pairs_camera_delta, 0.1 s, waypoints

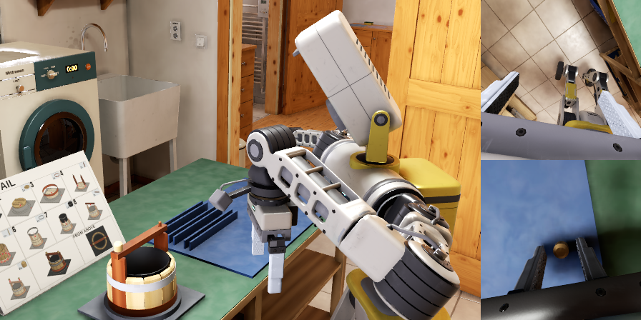R 135 96 2054, -24 86 46, 52 -28 81, 42. L 42 175 944, -2 94 34, -19 -34 92, 110. Base. Camera 1638, 2 -94 -34

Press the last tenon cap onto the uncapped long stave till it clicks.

R: position x=+0 y=-1 z=-1 rotation rx=-0.1 ry=+0.0 rz=+0.0 grip=-40 | L: position x=+0 y=+0 z=+0 | base forward=+0 left=+0 turn_left=+0.0
